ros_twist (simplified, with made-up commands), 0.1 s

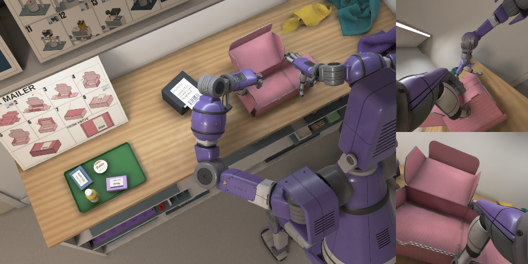R 524 -105 43, 8 24 -97, 99 -11 5, 96, tips 15 -37 106, 21 130 107, 4 130 109, -13 131 105. L 522 93 130, 1 -33 -94, -4 94 -33, 37, tips 15 -21 125, 24 -73 125, 6 -73 125, -10 -40 66. Base. Camera 42 575 1367, 32 -18 -93, -47 -89 1

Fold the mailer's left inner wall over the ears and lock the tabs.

right_twist: {linear: {x: 0.000, y: 0.000, z: 0.000}, angular: {x: 0.00, y: 0.00, z: 0.00}}
right_gripper: {position: 0.096}
right_thumb: {thumb_x: 0.000, thumb_y: 0.000, thumb_z: 0.000}
right_index: {index_x: 0.000, index_y: 0.000, index_z: 0.000}
right_middle: {middle_x: 0.000, middle_y: 0.000, middle_z: 0.000}
right_ring: {ring_x: 0.000, ring_y: 0.000, ring_z: 0.000}
left_twist: {linear: {x: 0.001, y: 0.087, z: -0.026}, angular: {x: 0.00, y: 0.00, z: 0.00}}
left_gripper: {position: 0.033}
left_thumb: {thumb_x: -0.010, thumb_y: 0.000, thumb_z: 0.004}
left_index: {index_x: 0.000, index_y: 0.028, index_z: 0.000}
left_middle: {middle_x: 0.000, middle_y: 0.025, middle_z: 0.000}
left_ring: {ring_x: 0.000, ring_y: 0.000, ring_z: 0.000}
cmd_vel: {linear: {x: 0.000, y: 0.000}, angular: {z: 0.00}}
